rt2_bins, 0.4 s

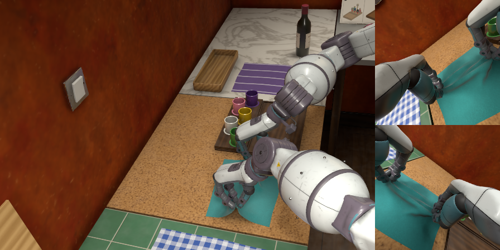R 701 -3 45, 3 1 -100, 100 -5 3, 0, tips 23 40 151, 32 55 152, 8 55 152. L 740 179 44, 4 -1 -100, -97 26 -4, 0, tips 23 -38 152, 32 -56 153, 8 -55 152. Camera 625 1017 916, 21 -79 -58, -98 -18 -10

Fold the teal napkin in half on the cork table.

0 128 128 137 128 128 128 255 128 128 128 128 128 128 128 128 128 128 128 137 128 128 128 255 128 128 128 128 128 128 128 128 128
